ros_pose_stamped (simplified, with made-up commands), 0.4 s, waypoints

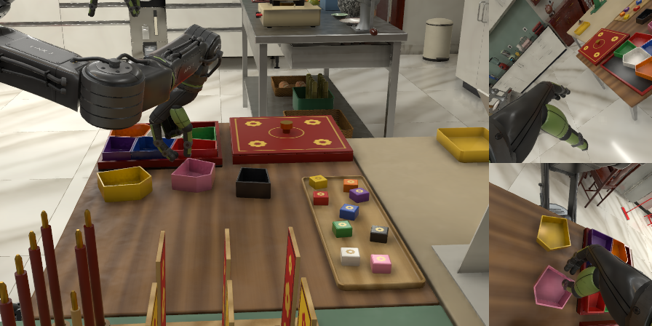R 414 -280 64, 18 -20 -96, -65 71 -27, 16, tips 14 31 125, 24 62 125, 6 62 125, -10 41 66, -21 39 59. L 500 275 275, 1 0 -100, -82 57 0, 96, tips 15 12 123, 21 -106 124, 4 -106 125, -13 -107 122, -28 -104 102. Base. Camera -78 -1327 495, 49 79 -37, 85 -53 -1
right_pose: {position: {x: 0.4140, y: -0.2804, z: 0.0639}, orientation: {x: -0.356, y: 0.925, z: -0.128, w: 0.047}}
right_gripper: {position: 0.0159}
right_thumb: {thumb_x: 0.0145, thumb_y: 0.0312, thumb_z: 0.1245}
right_index: {index_x: 0.0236, index_y: 0.0619, index_z: 0.1251}
right_middle: {middle_x: 0.0064, middle_y: 0.0623, middle_z: 0.1251}
right_ring: {ring_x: -0.0097, ring_y: 0.0405, ring_z: 0.0658}
right_little: {little_x: -0.0214, little_y: 0.0391, little_z: 0.0594}
left_pose: {position: {x: 0.4996, y: 0.2746, z: 0.2751}, orientation: {x: -0.466, y: 0.885, z: 0.000, w: 0.003}}
left_gripper: {position: 0.0960}
left_thumb: {thumb_x: 0.0151, thumb_y: 0.0120, thumb_z: 0.1231}
left_index: {index_x: 0.0211, index_y: -0.1057, index_z: 0.1242}
left_middle: {middle_x: 0.0040, middle_y: -0.1062, middle_z: 0.1253}
left_ring: {ring_x: -0.0125, ring_y: -0.1069, ring_z: 0.1215}
left_little: {little_x: -0.0281, little_y: -0.1044, little_z: 0.1022}
base: {forward: 0.0000, left: 0.0000, turn_left: 0.000}

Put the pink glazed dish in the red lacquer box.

right_pose: {position: {x: 0.4123, y: -0.2794, z: 0.0339}, orientation: {x: -0.356, y: 0.925, z: -0.126, w: 0.046}}
right_gripper: {position: 0.0167}
right_thumb: {thumb_x: 0.0144, thumb_y: 0.0313, thumb_z: 0.1245}
right_index: {index_x: 0.0238, index_y: 0.0626, index_z: 0.1253}
right_middle: {middle_x: 0.0064, middle_y: 0.0624, middle_z: 0.1251}
right_ring: {ring_x: -0.0097, ring_y: 0.0405, ring_z: 0.0650}
right_little: {little_x: -0.0213, little_y: 0.0392, little_z: 0.0588}
left_pose: {position: {x: 0.4999, y: 0.2748, z: 0.2747}, orientation: {x: -0.466, y: 0.885, z: -0.001, w: 0.004}}
base: {forward: -0.0002, left: -0.0002, turn_left: 0.001}
